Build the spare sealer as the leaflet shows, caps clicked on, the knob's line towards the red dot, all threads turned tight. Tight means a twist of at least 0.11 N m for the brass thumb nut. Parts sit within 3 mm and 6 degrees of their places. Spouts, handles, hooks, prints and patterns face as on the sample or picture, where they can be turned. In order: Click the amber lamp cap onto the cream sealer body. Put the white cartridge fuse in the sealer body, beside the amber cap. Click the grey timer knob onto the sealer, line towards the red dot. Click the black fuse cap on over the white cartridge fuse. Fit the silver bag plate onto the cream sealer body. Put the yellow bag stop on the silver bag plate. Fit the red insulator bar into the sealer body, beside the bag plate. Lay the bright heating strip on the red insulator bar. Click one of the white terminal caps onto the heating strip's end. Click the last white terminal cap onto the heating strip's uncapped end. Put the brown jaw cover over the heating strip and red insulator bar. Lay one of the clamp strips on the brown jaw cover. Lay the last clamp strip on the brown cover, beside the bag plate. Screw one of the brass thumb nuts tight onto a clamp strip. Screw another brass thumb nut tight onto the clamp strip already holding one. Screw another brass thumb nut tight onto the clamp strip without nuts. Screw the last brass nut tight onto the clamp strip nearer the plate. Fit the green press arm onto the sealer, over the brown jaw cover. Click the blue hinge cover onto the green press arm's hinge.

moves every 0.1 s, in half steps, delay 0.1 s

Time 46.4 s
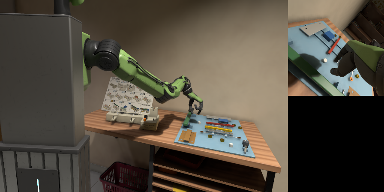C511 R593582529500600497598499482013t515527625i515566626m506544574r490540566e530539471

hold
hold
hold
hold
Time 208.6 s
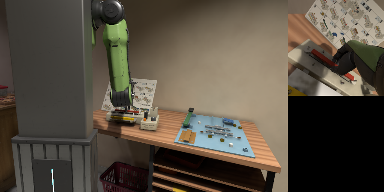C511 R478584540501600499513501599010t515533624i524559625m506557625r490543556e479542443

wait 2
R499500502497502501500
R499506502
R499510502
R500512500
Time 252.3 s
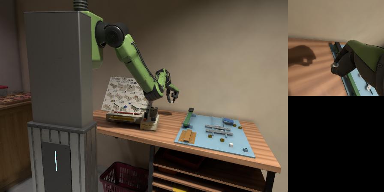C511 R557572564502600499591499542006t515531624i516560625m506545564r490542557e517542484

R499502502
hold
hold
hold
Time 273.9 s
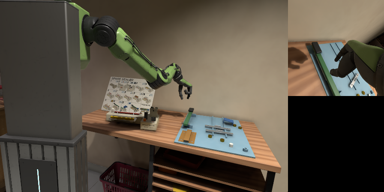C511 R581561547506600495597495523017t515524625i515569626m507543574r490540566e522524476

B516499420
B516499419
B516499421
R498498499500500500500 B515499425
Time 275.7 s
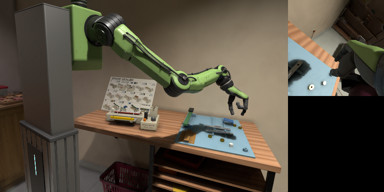C511 R624561463503600493596495471017t515524625i515569626m507543574r490540566e537524432

R487540472500512500500
R479566455500518500500
R474578445503522499500
R472582441503524499500
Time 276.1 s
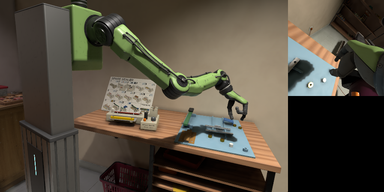C511 R621569459502600493593495464017t515524625i515569626m507543574r490540566e535527428

R472576444504522498500
R475562455503518499500
R481546466501514498500
R490524482
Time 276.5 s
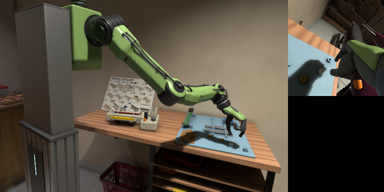C511 R615584447502600495586495450017t515524625i515569626m507543574r490540566e530531421

R496508492500502500500
hold
hold
R502508511502494501500
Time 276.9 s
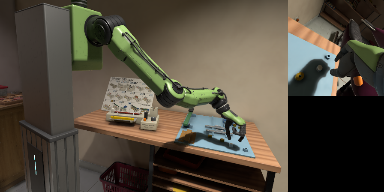C511 R614588445503600496585495447017t515524625i515569626m507543574r490540566e529532420

R506518523503486502500
R509526534503480502500
R509530537503480502500
R505534529503484502500
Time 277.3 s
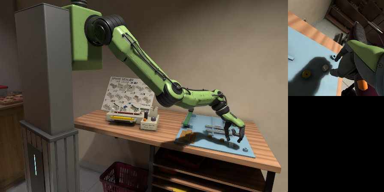C511 R616592450502600497590497456017t515524625i515569626m507543574r490540566e529533423

R502532518503490502500
R500528507
R501520503502498501500
R500512500
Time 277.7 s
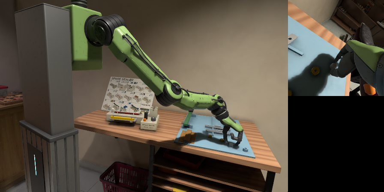C511 R616598453500600499592500461017t515524625i515569626m507543574r490540566e529533428

hold
hold
hold
Rt500507500i500493500
hold
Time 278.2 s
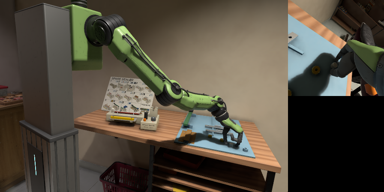C511 R616599453500600500592500462017t515525625i515569626m507543574r490540566e529533428

Rt500506500i500493500
Rt500506500i501493500
Rt500505500i501493500
Rt500503499i500495499
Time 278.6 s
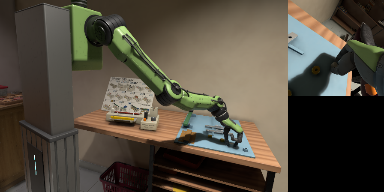C511 R616599453500600500592500462006t515531625i516561627m507543574r490540566e529533428

Rt501507497i501492496m500500497r500501498
Rt501508497r500500497
Rt501511497i502490497m500500497r500500497
Rm500500497r500500497
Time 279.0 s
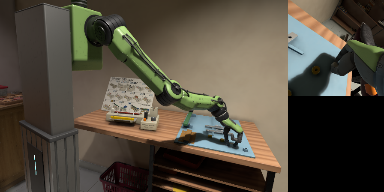C511 R616599453500600500592500462005t515532624i516560625m507543572r490540564e529533428

hold
Rm500500497r500500497
hold
R499488502m500500497r500501497
R499466502497500498500
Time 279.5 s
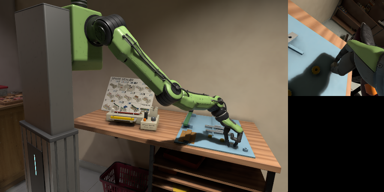C511 R616599453500600500592500462005t515532624i516560626m507544568r490540560e529533428

R489450517495494497500
R472446546494482498500m500501498r500501499
R454454570494474501500
R444460585495468504500
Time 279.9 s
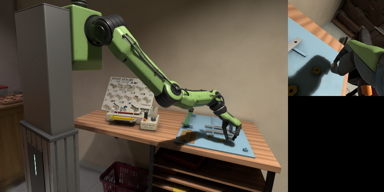C511 R614590457501600497594498467005t515532624i516560626m507544566r490542558e528534425

R440470587497466505500
R437474588499466504500
R437476588501466503500
R435476589501464503500
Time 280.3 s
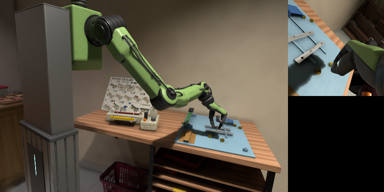C511 R602583474500600495599499490005t515532624i516560626m507545565r490542557e523539427

R433476588501464503500
R433474588501464503500
R432472585502464501500
R431472584503464502500
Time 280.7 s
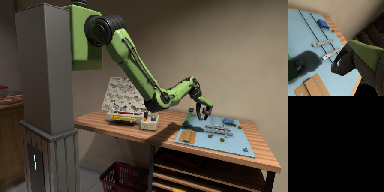C511 R588578492500600495599501516005t515532624i516560626m507545565r490542557e517543434

R431472584503464502500
R431472584503464502500
R433474580504466501500
R434476574504468501500
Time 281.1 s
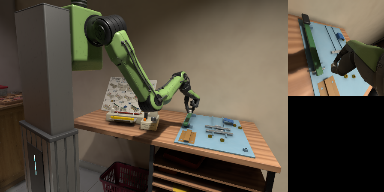C511 R575572509500600497591501540005t515532624i516560626m507545565r490542557e511546443

R444478564503472499500
R455482550502478501500
R469488532502486501500
R485494516
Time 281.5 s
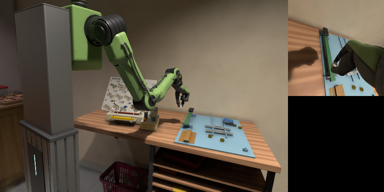C511 R563567522501600499581500558005t515532624i516560626m507545565r490542557e505548452

R495498504500498500500
R500500500
hold
B497500504
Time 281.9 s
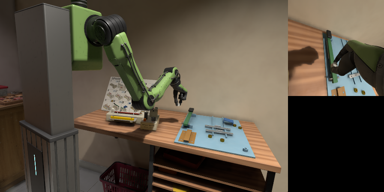C511 R561566524501600499580500561005t515532624i516560626m507545565r490542557e504548454

B489500515
Rt502509498 B477499532
R496496499 B466499548
B457498559
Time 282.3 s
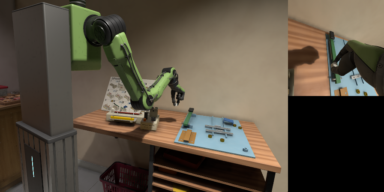C511 R556567527500600499577501564005t515532624i516560626m507545565r490542557e501548454

R495496497 B451497567
B449497572
R500500500 B450497569
R502500501500500500500 B455497562
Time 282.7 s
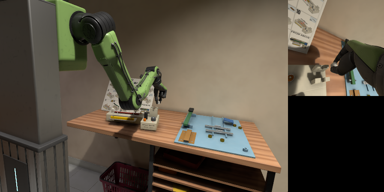C511 R527566533500600499563500577005t517532625i516560626m507545565r490542557e487548452

B463498552
B473499537
B485499520
R503504502
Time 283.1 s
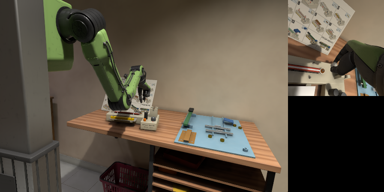C511 R503566534501600500551500586005t517532625i516560626m507545565r490542557e476548448

R503504502t499509498i501490497
hold
hold
hold
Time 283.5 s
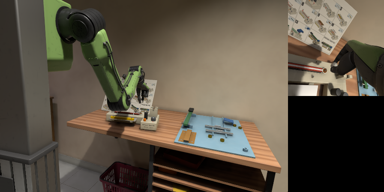C511 R502567535501600499550500587005t516532625i516560626m507545565r490542557e476548447

hold
R500500500
hold
hold
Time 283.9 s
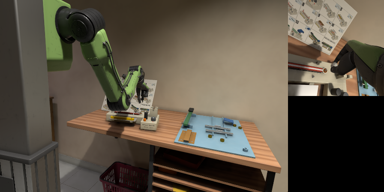C511 R502566535501600500550500587005t516532625i516560626m507545565r490542557e476548448

hold
R500512500 B500500500
R503528502
R503542502500498500500
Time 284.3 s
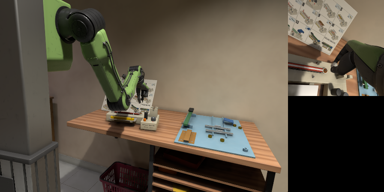C511 R501567535501600500550500587005t516532625i516560626m507545565r490542557e476548447

R502546501
R500544500
R500538500
R500530500
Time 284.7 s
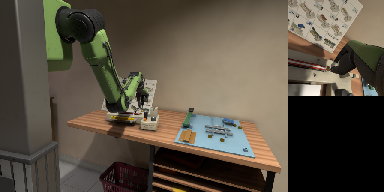C511 R502576535501600499549500587005t516532625i516560626m507545565r490542557e475549445

R500522500
hold
hold
hold
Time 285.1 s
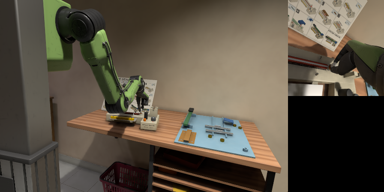C511 R502581535500600499549500587005t516532625i516560626m507545565r490542557e474550444

R500504500
R499506502500500500500
R499508502
R499508502
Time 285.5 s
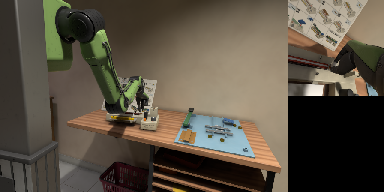C511 R502582535500600500549500587005t516532625i516560626m507545565r490542557e474550444

R498510499
R498510499
R500506500
hold
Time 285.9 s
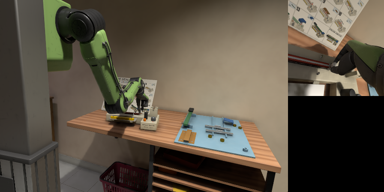C511 R502584535500600500549500587005t516532625i516560626m507545565r490542557e474550444

hold
Rt500505499i501495499
Rt500501500i500499500
Rt500498500i500501500
Rt500497500i500503500
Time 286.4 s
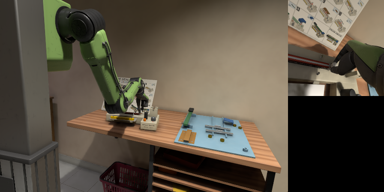C511 R502584535500600500549500587006t516531625i516560626m507545565r490542557e474550444

Rt500496500i500504500
Ri499505499m500500502r500499502
Rt499499499i499503499m500501504r500499505
Rt499501499i499501499m500499506r500499505
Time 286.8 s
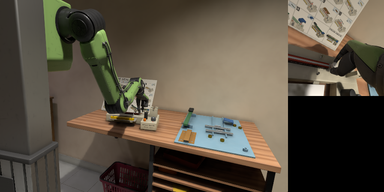C511 R502584535500600500549500587012t516527625i515564626m507545565r490542558e474550444

Rm499500504r500499505
Rt500501500i500499500r500499504
Rm500500502
Rm500500502
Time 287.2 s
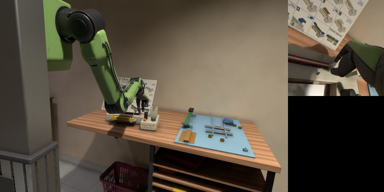C511 R502584535500600500549500587012t515528624i515566625m506544570r490540564e474550444

R500492500m500500502r500500501
R500480500m500500502
R500476500
Rm500500502
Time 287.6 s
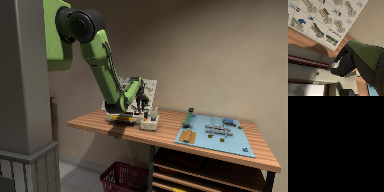C511 R502582535500600500549500587011t515529624i515565625m506544572r490540566e474550444

R500496500
Rm500500501
hold
Rt500505500i501495500
hold
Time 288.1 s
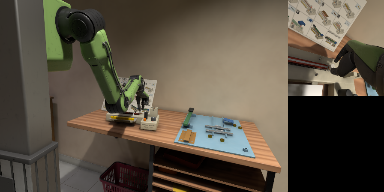C511 R502580535500600500549500587011t515529625i515565625m507544574r490540566e474549444

Rt500505500i501495500
Rt500505500i500495500
Rt500501500i500499500
Rt501513496i502488496m500500499r500500499
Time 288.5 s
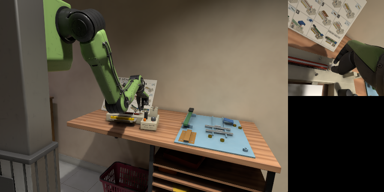C511 R502580535500600500549500587001t515535625i516558626m507544574r490540566e474549444

Rt500502500i500498500m499500500r500500501
Rt501512496i502488496m500500499r500500499
Rt501512495i502488495m500500497r500500497
Rt499497501i499503501m500500501r500501500
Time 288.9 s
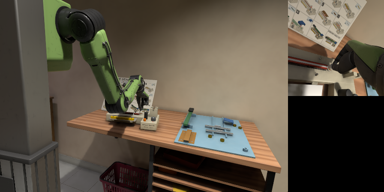C511 R502580535500600500549500587000t516541623i517552624m506544574r490540566e474549444

Rt500503499i500497499m500499500r500501500
Rt500505498i500496498m500500499r500500499
Rt500498501i500503501m500500501r500499501
hold
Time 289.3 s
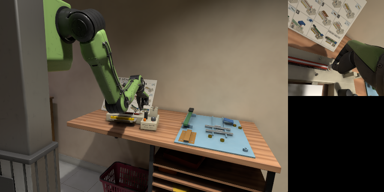C511 R502580535500600500549500587000t515541623i517552624m506544572r490541564e474549444

R498504499
R498510499
R499514497t500499500
R498518496i499500500
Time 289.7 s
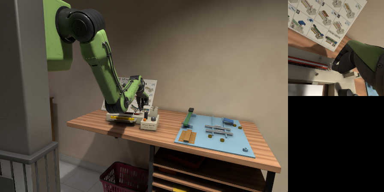C511 R502581535500600500549500587000t515539624i517556625m506544574r490540566e474550444

R499524494
R498530492
R499536490t501498501
R499542490t501497501
